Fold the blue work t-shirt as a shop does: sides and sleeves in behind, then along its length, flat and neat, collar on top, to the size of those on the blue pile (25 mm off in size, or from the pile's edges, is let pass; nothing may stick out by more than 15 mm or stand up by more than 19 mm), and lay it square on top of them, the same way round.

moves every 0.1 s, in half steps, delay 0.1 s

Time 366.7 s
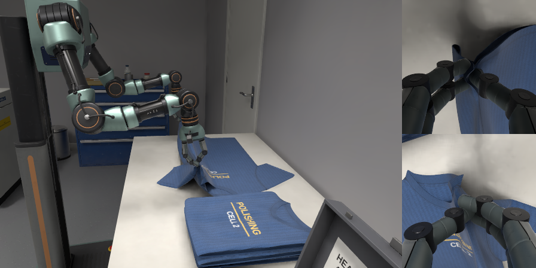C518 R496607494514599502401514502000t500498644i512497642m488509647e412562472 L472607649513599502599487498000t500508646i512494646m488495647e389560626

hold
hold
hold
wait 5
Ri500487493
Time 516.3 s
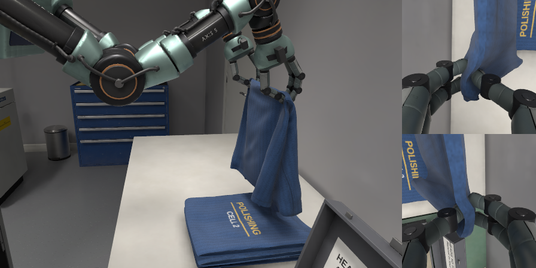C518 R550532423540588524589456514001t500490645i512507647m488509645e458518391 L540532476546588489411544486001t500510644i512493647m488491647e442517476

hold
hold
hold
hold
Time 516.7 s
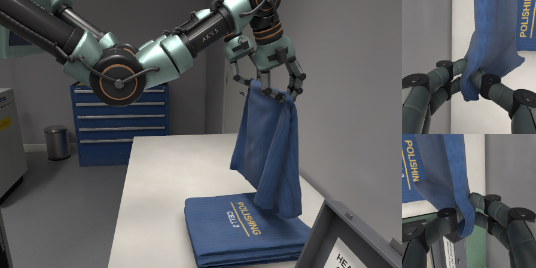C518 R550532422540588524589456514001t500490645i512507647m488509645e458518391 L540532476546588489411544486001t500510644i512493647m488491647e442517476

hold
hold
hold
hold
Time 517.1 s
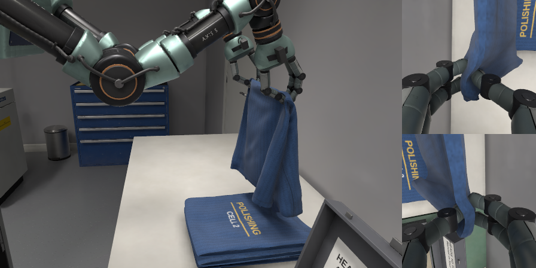C518 R550532423540588524589456514001t500490645i512507647m488509645e458518391 L540532476546588489411544486001t500510644i512493647m488491647e442517476

hold
hold
hold
hold
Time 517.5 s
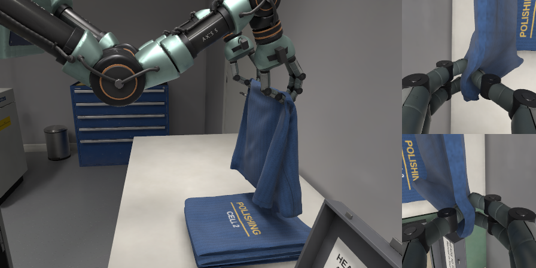C518 R550532422540588524589456514001t500490645i512507647m488509645e458518391 L540532476546588489411544486001t500510644i512493647m488491647e442517475

hold
hold
hold
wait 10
B502498499
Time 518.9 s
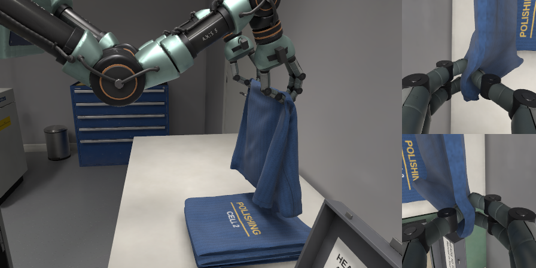C518 R550532422540588524589456514001t500490645i512507647m488509645e458518391 L540532476546588489411544486001t500510644i512493647m488491647e442517476

B509490497
B518480495
B522475494
B518480494
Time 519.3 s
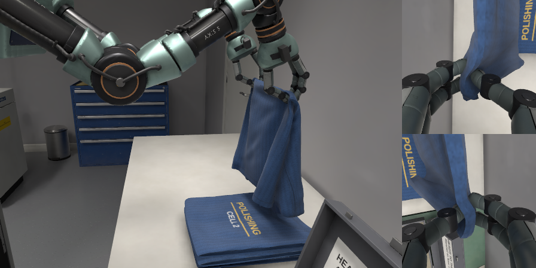C518 R552531419541588524588455514001t500490645i512507647m488509645e462518387 L543531473546588488412545487001t500510644i512493647m488491647e447517472

hold
hold
hold
hold
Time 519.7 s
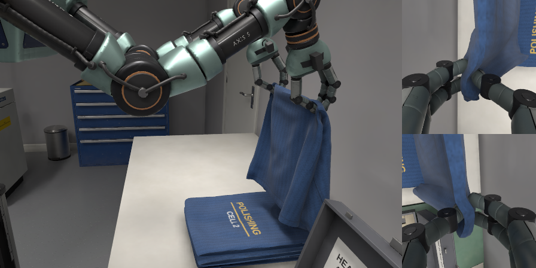C518 R563534408540589524589457512001t500490645i512507647m488509645e467518381 L554533462545589489411544488001t500510644i512493647m488491647e454517466

hold
hold
hold
hold
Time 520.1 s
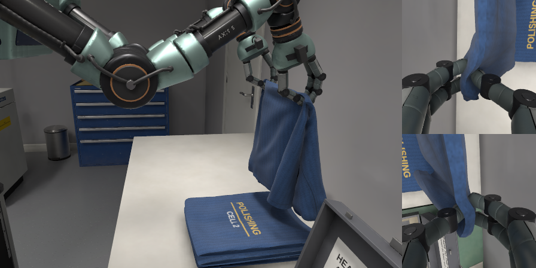C518 R558531413541588523589455513001t500490645i512507647m488509645e467518382 L550532467546588488411545488001t500510644i512493647m488491647e453517467

hold
hold
R490494504
R496496501
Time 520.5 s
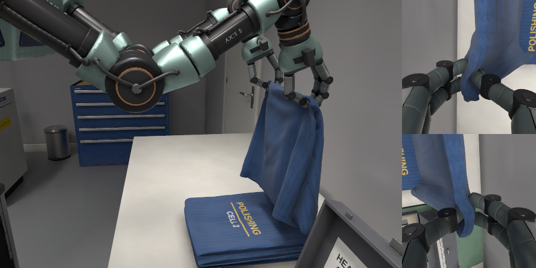C518 R560532411541588524589456512001t500490645i512507647m488509645e467518381 L551532465546588488411544488001t500510644i512493647m488491647e453517466

R508498500500500497500 L508500500500500497500
R523498504502500493500 L523498504502498493500
R528498509502498487500 L528496509502498487500
R528494512502498484500 L528494512502498484500
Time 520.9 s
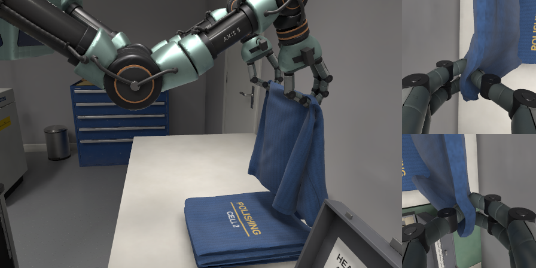C518 R562532412543587524588454512001t500490645i512507647m488509645e467517382 L553532466548587489412547488001t500510644i512493647m488491647e454517467

R525494512502498484500 L526496514502498484500
R525492512502500484500 L525494512502500487500
R527496511503500486500 L527496511502500487500
R528496509503498486500 L528496509502498484500
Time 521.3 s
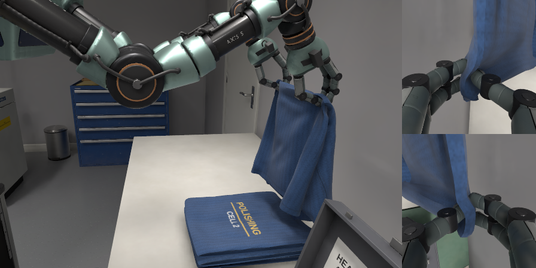C518 R569531415552582525582444512001t500490645i512507647m488509645e468517382 L560532469556582490418555488001t500509644i512493647m488491647e454516469

R527498505500498486500 L525498506502498484500
R527496505502500484500 L525498506502498484500
R524496508502500484500 L524498508502498484500
R522498506502500484500 L522496506502500487500
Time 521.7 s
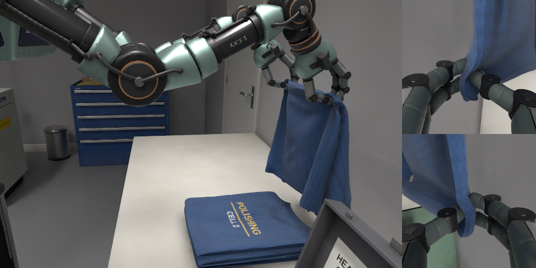C518 R577531417561575527575435512000t500491645i512507647m488509645e468516382 L568531471566575492425565488000t500509644i512493647m488491647e454516470

R522498506502500487500 L522498506502500487500
R522498506502500487500 L524498508503498486500
R524498505502500484500 L524500505503498486500
R523500504500500486500 L523498504503500486500
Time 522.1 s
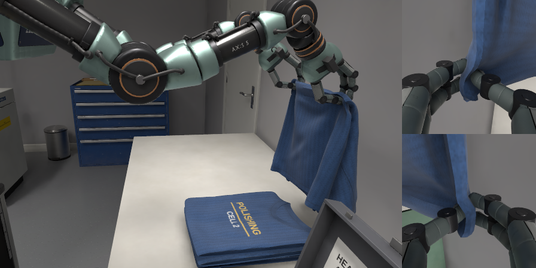C518 R582531419567569528569429511000t500491645i512507647m488509645e469515382 L573532472572569494431571489000t500509644i512493647m488491647e455515470

R523498504502500487500 L523498504503500486500
R523498504503500486500 L523498504502498487500
R521500502502500484500 L523500504500498486500
R520500501500502486500 L521500502502500484500
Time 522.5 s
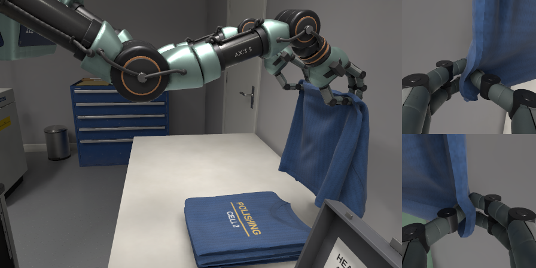C518 R588531420573561529562422510000t500491644i512507647m488509645e470514381 L579532473578562496438578490000t500509644i512492647m488490647e455514471

R520500501502502487500 L518500502503500486500
R520500501502500487500 L518500502503498486500t500475486
R516500499500500489500 L514500500503498489500
L506498497
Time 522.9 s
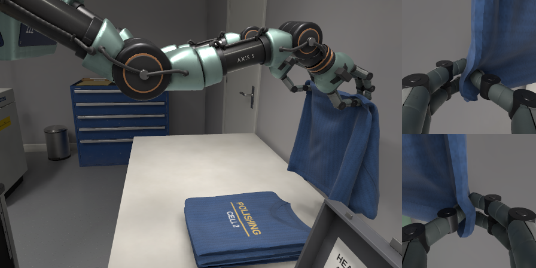C518 R594532420579554529554416509000t500491644i512507647m488509645e471513381 L585532474585553497447584491000t500509644i512492647m488490647e456513471

R497496500500500497500
hold
hold
hold
